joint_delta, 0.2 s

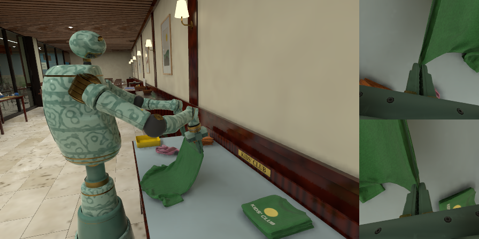R joints 59 27 -66 79 79 -98 -13, 552 -175 234, 24 -1 -97, 97 -3 24, 3. L joints 59 21 -66 73 78 -97 -17, 564 147 230, 24 0 -97, -97 4 -24, 3. Torso joints 493. Base. Camera 147 -1159 659, 28 93 -23, 96 -29 -3

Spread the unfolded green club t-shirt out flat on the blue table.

R500500500501500499501497 L500501500501500499501503 B518499500
